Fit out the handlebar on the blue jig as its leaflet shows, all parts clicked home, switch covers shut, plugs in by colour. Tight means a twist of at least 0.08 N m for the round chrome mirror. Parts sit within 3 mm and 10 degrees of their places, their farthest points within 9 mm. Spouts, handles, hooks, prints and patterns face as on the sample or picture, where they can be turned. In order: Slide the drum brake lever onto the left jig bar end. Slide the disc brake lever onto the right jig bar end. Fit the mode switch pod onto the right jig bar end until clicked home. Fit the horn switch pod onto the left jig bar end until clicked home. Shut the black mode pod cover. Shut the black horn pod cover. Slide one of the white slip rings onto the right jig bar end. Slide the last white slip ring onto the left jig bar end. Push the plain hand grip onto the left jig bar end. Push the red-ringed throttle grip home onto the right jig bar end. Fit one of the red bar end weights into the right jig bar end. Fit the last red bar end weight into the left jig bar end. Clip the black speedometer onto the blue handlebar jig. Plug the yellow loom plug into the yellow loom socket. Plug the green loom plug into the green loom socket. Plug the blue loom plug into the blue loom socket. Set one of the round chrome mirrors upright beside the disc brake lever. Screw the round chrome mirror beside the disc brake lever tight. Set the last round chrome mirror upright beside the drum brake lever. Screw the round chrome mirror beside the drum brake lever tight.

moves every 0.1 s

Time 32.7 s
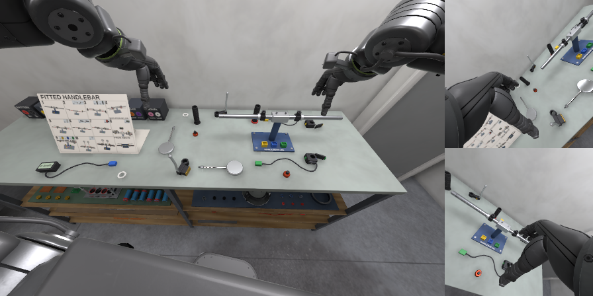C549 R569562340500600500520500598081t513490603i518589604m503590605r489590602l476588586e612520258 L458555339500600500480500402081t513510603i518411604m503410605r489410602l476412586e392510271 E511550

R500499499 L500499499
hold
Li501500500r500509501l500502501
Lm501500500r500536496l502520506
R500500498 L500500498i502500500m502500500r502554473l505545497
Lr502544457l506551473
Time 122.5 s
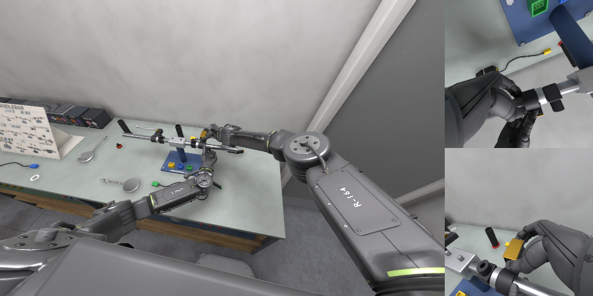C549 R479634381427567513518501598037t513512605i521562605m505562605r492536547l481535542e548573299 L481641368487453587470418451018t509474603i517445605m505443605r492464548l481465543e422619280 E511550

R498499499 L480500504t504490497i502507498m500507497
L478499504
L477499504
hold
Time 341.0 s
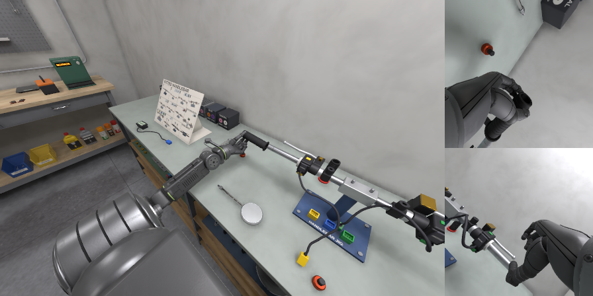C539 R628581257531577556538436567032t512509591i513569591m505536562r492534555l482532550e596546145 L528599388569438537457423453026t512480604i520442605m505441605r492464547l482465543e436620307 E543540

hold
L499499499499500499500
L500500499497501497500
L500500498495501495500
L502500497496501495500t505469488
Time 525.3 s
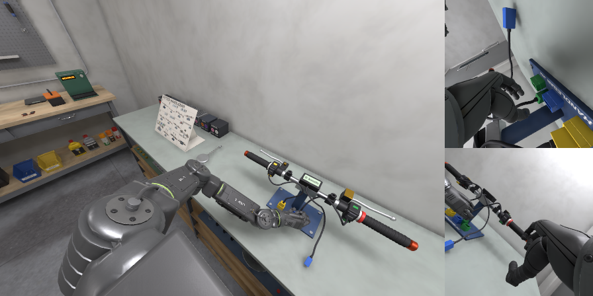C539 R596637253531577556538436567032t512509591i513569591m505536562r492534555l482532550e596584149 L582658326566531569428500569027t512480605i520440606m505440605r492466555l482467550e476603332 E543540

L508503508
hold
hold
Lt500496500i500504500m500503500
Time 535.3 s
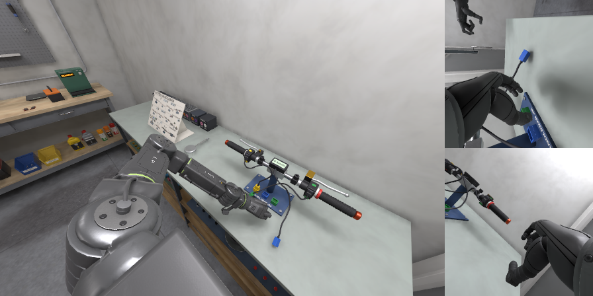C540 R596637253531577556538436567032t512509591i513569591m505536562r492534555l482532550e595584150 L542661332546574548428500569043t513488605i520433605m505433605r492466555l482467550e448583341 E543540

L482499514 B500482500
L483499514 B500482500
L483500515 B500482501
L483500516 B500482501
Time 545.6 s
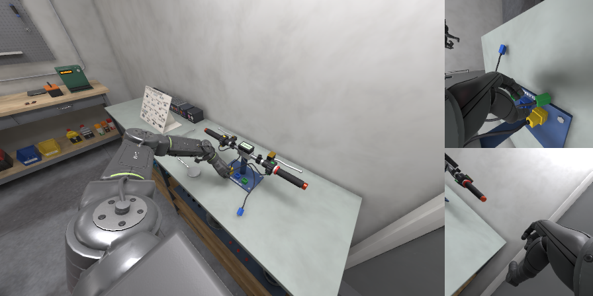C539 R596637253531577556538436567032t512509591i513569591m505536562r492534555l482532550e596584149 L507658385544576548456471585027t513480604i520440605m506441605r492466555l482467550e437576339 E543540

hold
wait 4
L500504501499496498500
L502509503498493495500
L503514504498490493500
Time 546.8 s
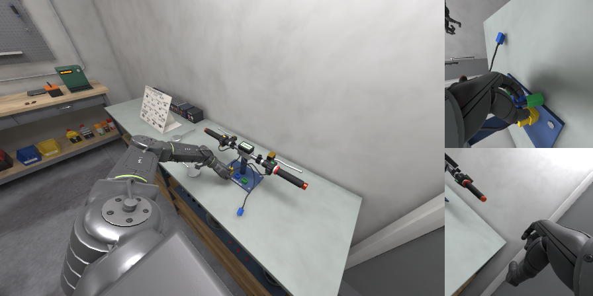C539 R596637253531577556538436567032t512509591i513569591m505536562r492534555l482532550e596584149 L508665388544574552441480578028t513481604i520440605m506441605r492466555l482467550e439582338 E543540

L498511502
hold
hold
hold
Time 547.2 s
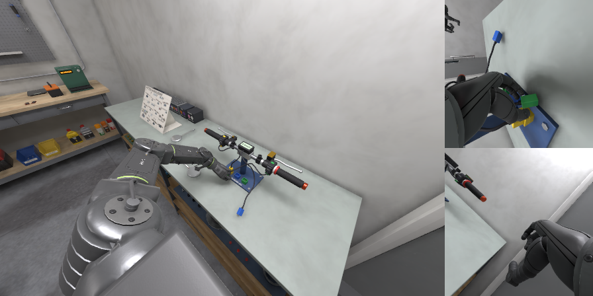C539 R596637253531577556538436567032t512509591i513569591m505536562r492534555l482532550e596584149 L507668388544573552440480578028t513481604i520440605m506441605r492466555l482467550e441584338 E543540

hold
Lt500497500i500503500m500502500
Lt500495500i500505500m500505500
Lt500495500i500505500
Lt500495500i500505500m500505500
Lt500496500i500505500m500505500
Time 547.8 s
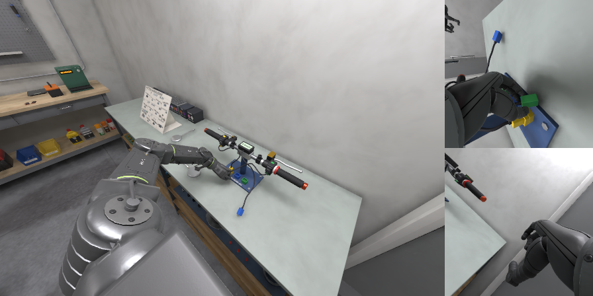C539 R596637253531577556538436567032t512509591i513569591m505536562r492534555l482532550e596584149 L507668388544573552440480578017t513475604i520446605m506446605r492466555l482467550e441584338 E543540

Lt500496500i500505500m500505500
Lt500496500i500506500m500505500
Lt500501500i500501500m500505500
Lm500505500
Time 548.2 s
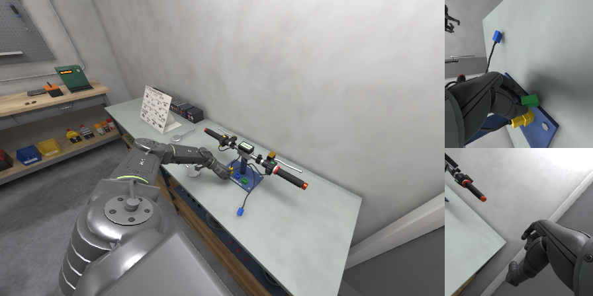C539 R596637253531577556538436567032t512509591i513569591m505536562r492534555l482532550e596584149 L507668388544573552440480578011t512474605i521449606m506451606r492466555l482467550e441584338 E543540

L500500500m500506499
Lm499506499
Lm499506500
Lm500506500
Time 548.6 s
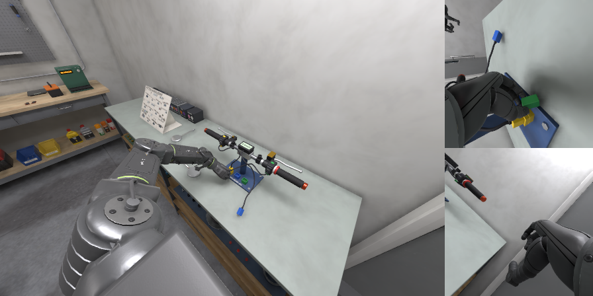C539 R596637253531577556538436567032t512509591i513569591m505536562r492534555l482532550e596584149 L507668388544573552440480578012t513477605i520449606m505456606r492466555l482467550e441584338 E543540

Lm500507499
Lt501485496i499507498m499506496l500500499
Lt502474491i498513496m498511493r500500498l501500498
Lt503466486i497515494m498514490
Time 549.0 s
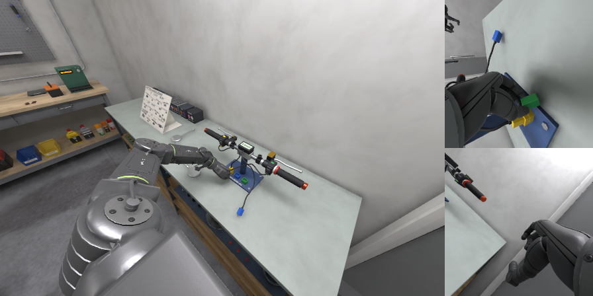C539 R596637253531577556538436567032t512509591i513569591m505536562r492534555l482532550e596584149 L507668388544573552440480578008t513476605i520452605m506458606r492466555l482467549e441584338 E543540

Lt502475491i498510496m499511493r500500498l501500498
Lr500500498l501500498
Lr500500498
Lt502483495i498507498m502508496r500500498l500500498
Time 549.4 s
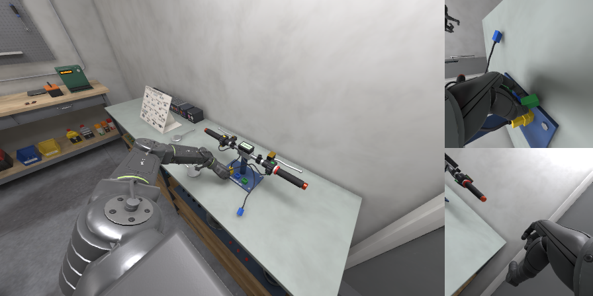C539 R596637253531577556538436567032t512509591i513569591m505536562r492534555l482532550e596584149 L507668388544573552440480578007t512475605i520453605m502458605r492466552l483467547e441584338 E543540

Lr500500498l500500498
Lr500500498l500500498
L499500499t502480494i499508497m499509495r499500498
Lt502477492i498510496m498511494r499500498l500499499
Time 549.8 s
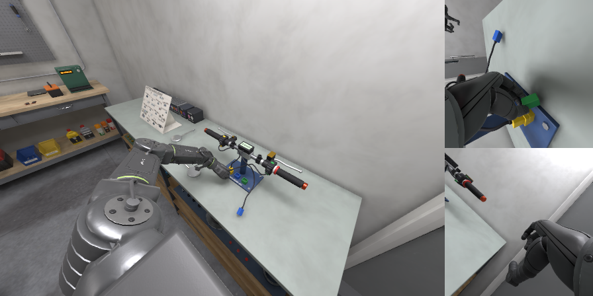C539 R596637253531577556538436567032t512509591i513569591m505536562r492534555l482532550e596584149 L508668388544573552440480578008t513475605i520452606m506458606r492466550l483467545e441584338 E543540

L500494497t502474490i498512495m498513493l500499499
L502485494t503471488i497513495m498514492r500499498
L503477492t502475490i498511495m499512493l500499499
L503474491t502475491i497511496r500499499
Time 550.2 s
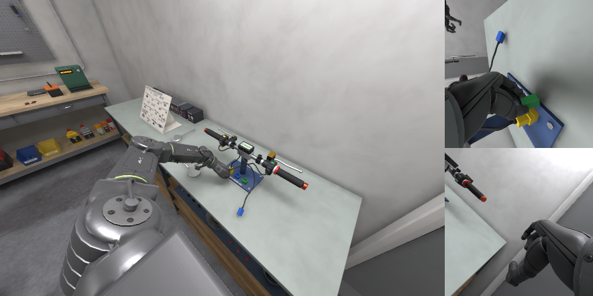C540 R596637253531577556538436567032t512509591i513569591m505536562r492534555l482532550e596584149 L508664387544573552440480578007t513475605i520452606m505458606r492465548l482466544e439581338 E543540

L503479492r500499499
Lt502480494i498509497m500510495r500499499l500499499
Lt502482494i499508497m500509495r500499499
hold
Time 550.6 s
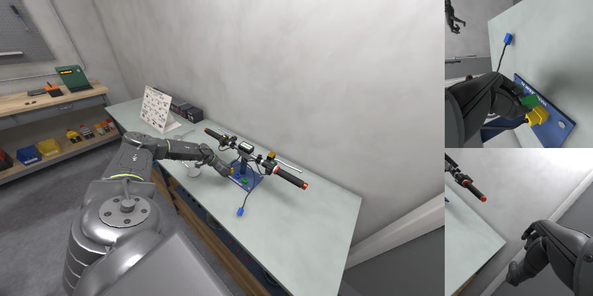C539 R596637253531577556538436567032t512509591i513569591m505536562r492534555l482532550e596584149 L509659385544573552440480578008t513475605i520452606m503458606r492464547l482465542e436578338 E543540

hold
hold
hold
Le504495503
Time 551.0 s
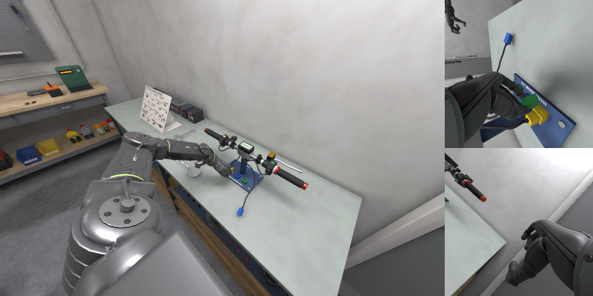C539 R596637253531577556538436567032t512509591i513569591m505536562r492534555l482532550e596584149 L509659385544573552440480578008t512476605i520453606m501458606r492464547l482465542e436578338 E543540

Le506491505
Le509487507
Le509487507
Le510486507
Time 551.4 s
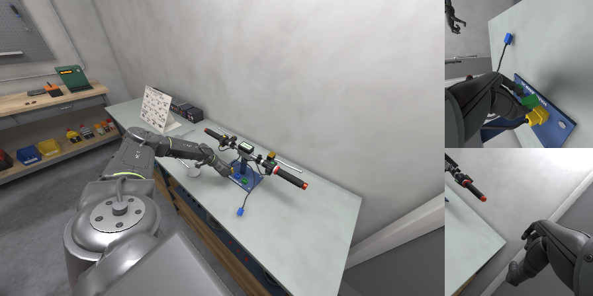C539 R596637253531577556538436567032t512509591i513569591m505536562r492534555l482532550e596584149 L509659385544573552441481578008t512476605i520453606m501458606r492464547l482465542e438574340 E543540

Le511486507
L500499499500499500500e511486506
L502498497502494499500e503490503
L505497495503488498500
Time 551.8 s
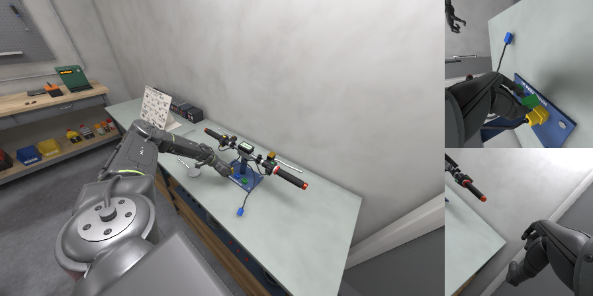C539 R596637253531577556538436567032t512509591i513569591m505536562r492534555l482532550e596584149 L509659385543573553439480577008t512476605i520453606m501458606r492464547l482465542e441570342 E543540

L507497492504483497500
L509496491505480496500
L510496490506479495500
L511495490506478495500
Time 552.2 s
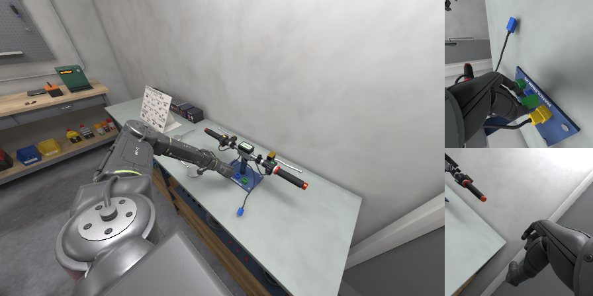C539 R596637253531577556538436567032t512509591i513569591m505536562r492534555l482532550e596584149 L512658383534568565423480561008t512476605i520453606m501459606r492464547l482465542e436571340 E543540

L510496490506478496500
L510495491506478496500t502478493i498509497m503510495
L509495492507478496500t502480494m503509496
L510494492507478495500
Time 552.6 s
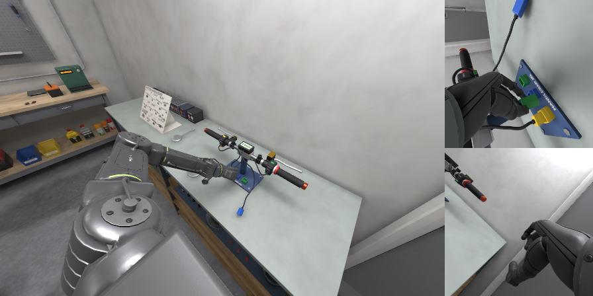C539 R596637253531577556538436567032t512509591i513569591m505536562r492534555l482532550e596584149 L515657381518562576410480538008t512476605i520453606m502459606r492464547l482465542e432578336 E543540

L511494493507478495500t502481494i499508497
L512495493507478495500t501479493m499510494
L512496493507477495500t501476492i498511496m497512493
L513496493507477495500t502473490i497512495m497513492
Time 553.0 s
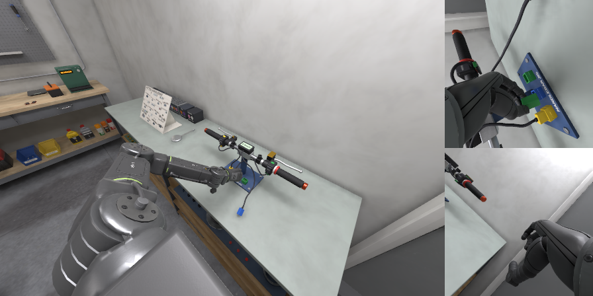C539 R596637253531577556538436567032t512509591i513569591m505536562r492534555l482532550e596584149 L518656379501556583402483512007t513476605i521453606m506458606r492464547l482465542e433586334 E543540

L513497494507477495500t503470488i496513494m498514491
L513498495507478495500t503468487i496514494m497515491
L513499496507478495500t503466484i496516493m497516490
L513500497507478496500
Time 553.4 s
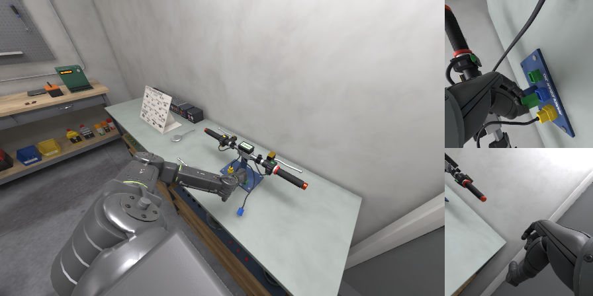C539 R596637253531577556538436567032t512509591i513569591m505536562r492534555l482532550e596584149 L522655377482550584402489485007t513475605i520452606m505459606r492464547l482465542e440595333 E543540

L514500497506478496500
L514501498506478496500
L515501498506478496500
L515501499507478495500
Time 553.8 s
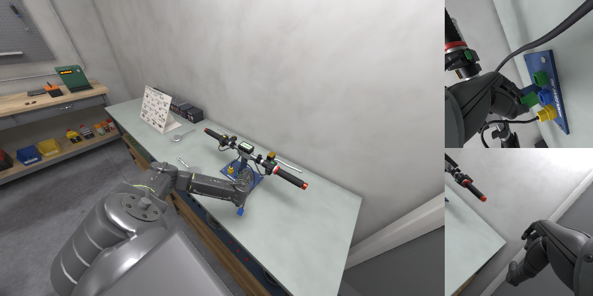C539 R596637253531577556538436567032t512509591i513569591m505536562r492534555l482532550e596584149 L526655377463546581408496460006t514474605i518451606m505459606r492464547l482465542e451604331 E543540

L517500499507478495500e540534478
L516500499507478495500e540546461
L514502499506479496500e541547453
L511505500505481497500e541538454
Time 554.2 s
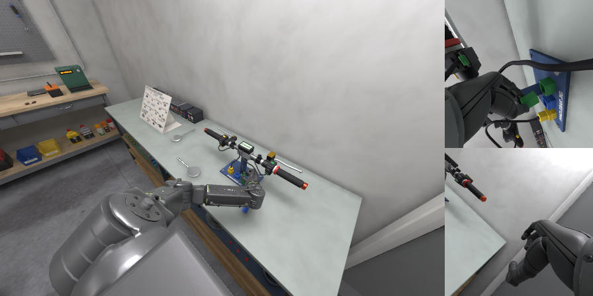C539 R596637253531577556538436567032t512509591i513569591m505536562r492534555l482532550e596584149 L531655376446544572422505438006t514474605i517451606m505459606r492464547l482465542e464617320 E543540

L511508502503487499500e538525465
L512510504502493500500e532515475
hold
L504504502
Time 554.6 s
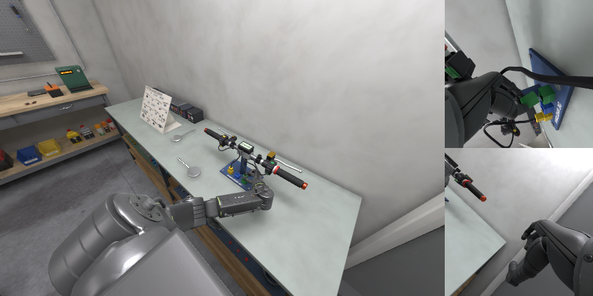C539 R596637253531577556538436567032t512509591i513569591m505536562r492534555l482532550e596584149 L534658377438542566430508429006t514474605i517451606m505459606r492464547l482465542e474624311 E543540

hold
hold
hold
hold
hold
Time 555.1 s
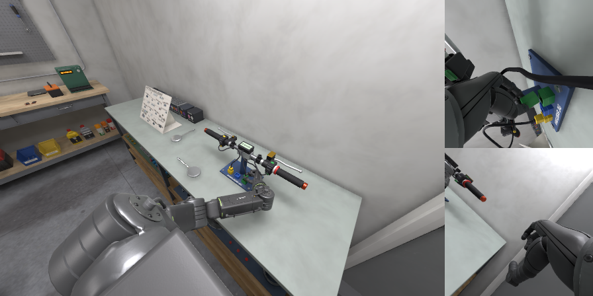C539 R596637253531577556538436567032t512509591i513569591m505536562r492534555l482532550e596584149 L535658377438542566430508429006t514474605i517451606m505459606r492464547l482465542e475624310 E543540

hold
hold
hold
hold
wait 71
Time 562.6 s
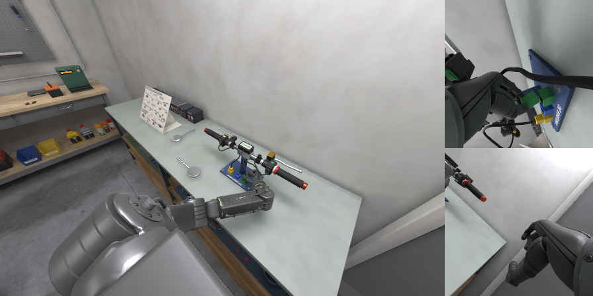C539 R596637253531577556538436567032t512509591i513569591m505536562r492534555l482532550e596584149 L535658377438542566430508429006t514474605i517451606m505459606r492464547l482465542e475624310 E543540

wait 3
L499500500499503505500e501502496
L498501500498506510500e500504493
L498501499498507513500e499505491
L497501499498507513500e499505491
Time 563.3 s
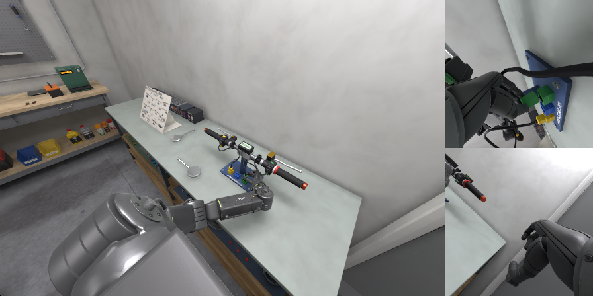C539 R596637253531577556538436567032t512509591i513569591m505536562r492534555l482532550e596584149 L534659378438538569426501433006t514474605i517451606m505459606r492464547l482465542e475625308 E543540

hold
hold
hold
hold
hold
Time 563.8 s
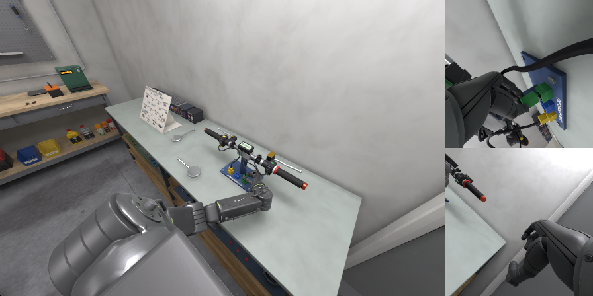C539 R596637253531577556538436567032t512509591i513569591m505536562r492534555l482532550e596584149 L534659378438534571423494436006t514474605i517451606m505459606r492464547l482465542e474626307 E543540

hold
L499501500499501501500
L498503499498502501500e499503496
L498505499498502501500e499504494
L498506499e501504493
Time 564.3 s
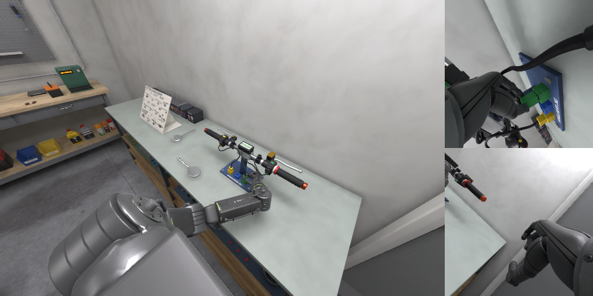C539 R596637253531577556538436567032t512509591i513569591m505536562r492534555l482532550e596584149 L534660377439535571422493437006t514474605i517451606m505459606r492464547l482465542e474626306 E543540

L499506500e503503494
Le503502495
hold
hold
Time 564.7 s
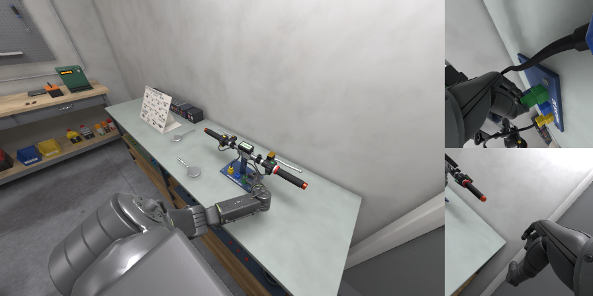C539 R596637253531577556538436567032t512509591i513569591m505536562r492534555l482532550e596584150 L534661378439534572422493437006t514474605i517451606m505460606r492464547l482465542e475627305 E543540

hold
L499504500
L499505500
L499507500
L498508500
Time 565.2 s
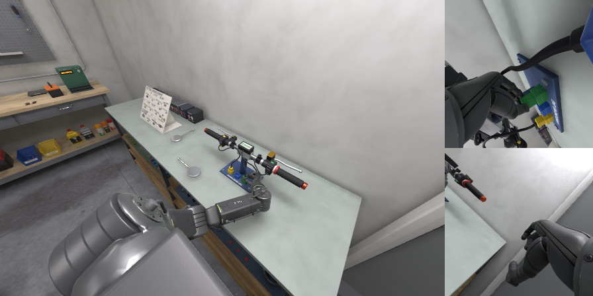C539 R596637253531577556538436567032t512509591i513569591m505536562r492534555l482532550e596584150 L534661378439534572422493437006t514474605i517451606m505460606r492464547l482465542e475627305 E543540

L498509500
L498510499
L499508500
hold
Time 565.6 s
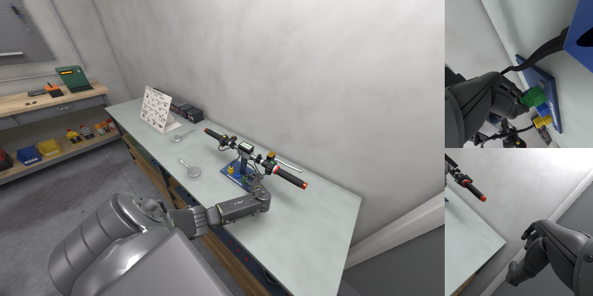C539 R596637254531577556538436567032t512509591i513569591m505536562r492534555l482532550e596584150 L534663378439534572422493437006t514474605i517451606m505460606r492464547l482465542e476627305 E543540

hold
hold
hold
L499502499t502470487i499517493m499512492r500500501l500500501
L499499499500500500500t500484494i501506497m500500497r500502502l501502502
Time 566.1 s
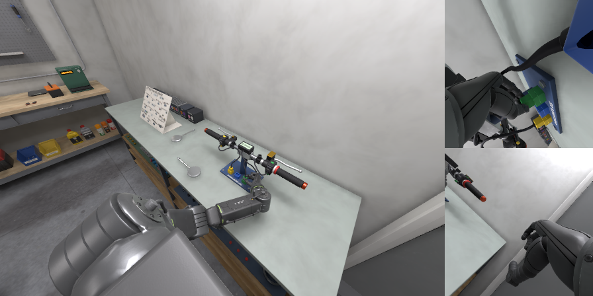C539 R596637254531577556538436567032t512509591i513569591m505536562r492534555l482532550e596584150 L534663378439534572422493437006t514474605i517451606m505460606r492464547l482465542e476627305 E543540

Lt499502499i503493499m501484501r500502505l501502505
Lt499508499i502488499m501483500r500501507
L500499499t498509500i502489499m500481499r500500506
Lt499508500i502491499m500485498
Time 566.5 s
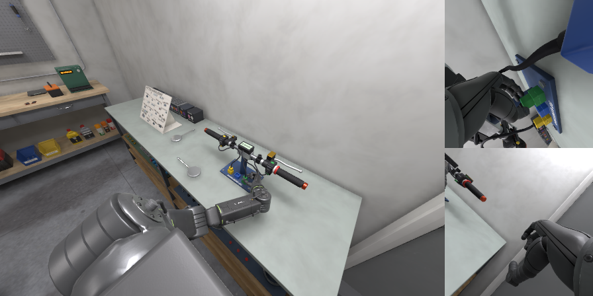C539 R596637253531577556538436567032t512509591i513569591m505536562r492534555l482532550e596584149 L534662377439534572422493437025t513480604i519440605m505443605r492466554l482467547e475627304 E543540

Lt499503500i501498500m500490498l500500501
L500499498i500501500r500500501l500500501
L505496491t500499500m500498500l500500501e505503492
L510492481m500500501l500500501e507506484
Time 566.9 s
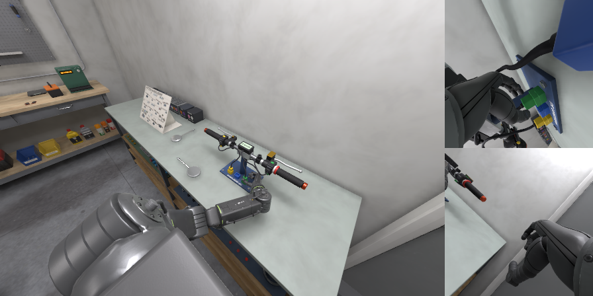C539 R596637253531577556538436567032t512509591i513569591m505536562r492534555l482532550e596584149 L535662377439534572422493437034t512483604i520439605m505433604r492466555l482467548e476627303 E543540

L510490470500502500500m500502501l500500501e501509479
L507490462500504500500m500503501l500500501
L502491457500505500500i500501501m500504501
L499491455501506500500t500503500i500497501m500500501
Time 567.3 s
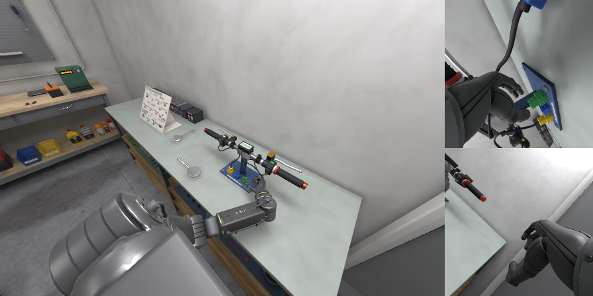C539 R596637253531577556538436567032t512509591i513569591m505536562r492534555l482532550e596584150 L537659366442534574420493440032t512482604i520439605m505436605r492466555l482467549e474631296 E543540

L498492455501506500500
L498493455500506500500m500499500e484508475
L498493459500506501500e488508470
L498493464500505501500
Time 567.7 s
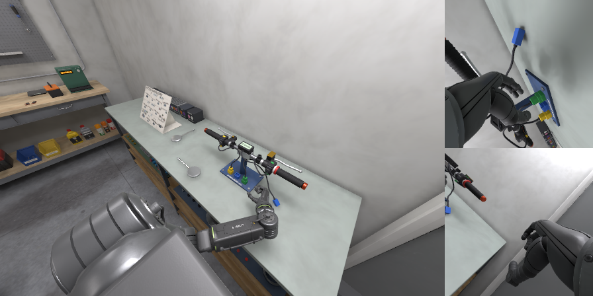C539 R596637253531577556538436567032t512509591i513569591m505536562r492534555l482532550e596584150 L537657351448534578416493446036t512485604i520436606m505436605r492466555l482467549e468634288 E543540

L498495475m500501500
hold
hold
hold
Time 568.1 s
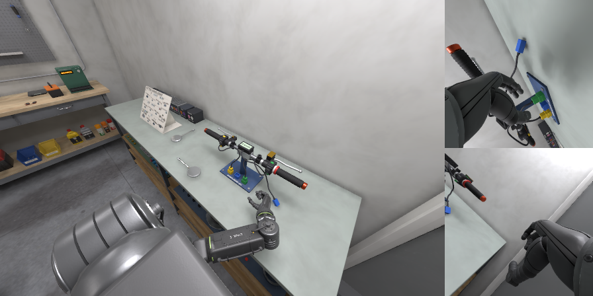C539 R596637253531577556538436567032t512509591i513569591m505536562r492534555l482532550e596584150 L537655345449534579415493449036t512485604i520436606m505437605r492466555l482467549e466635284 E543540

hold
hold
L504500499496499495500
L508501498493498491500
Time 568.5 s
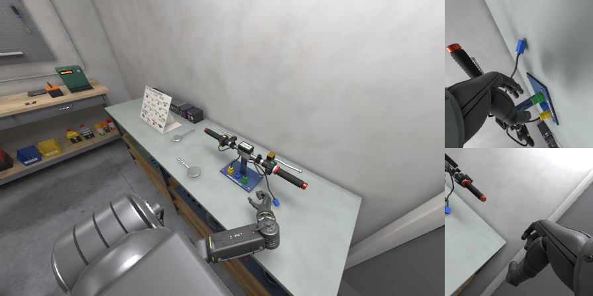C539 R596637253531577556538436567032t512509591i513569591m505536562r492534555l482532550e596584150 L538656345450536578415494448036t512485604i520436606m505437605r492466555l482467549e467635284 E543540

L513501497489497487500
L515501496487496486500
L517501496485496484500
L517502496485496484500
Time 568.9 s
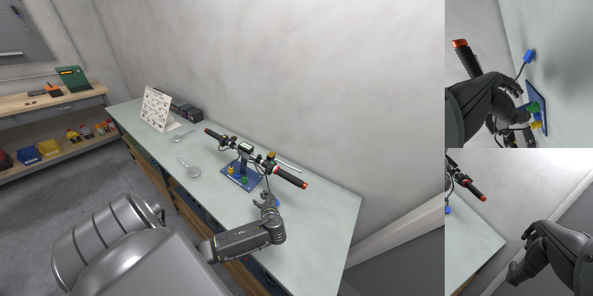C539 R596637253531577556538436567032t512509591i513569591m505536562r492534555l482532550e596584150 L543657343454556569416499445036t512485604i520436606m505437605r492466555l482467549e471635282 E543540

L517502496485496483500
L516502496485495483500
L516502496485495483500
L516502497485496484500
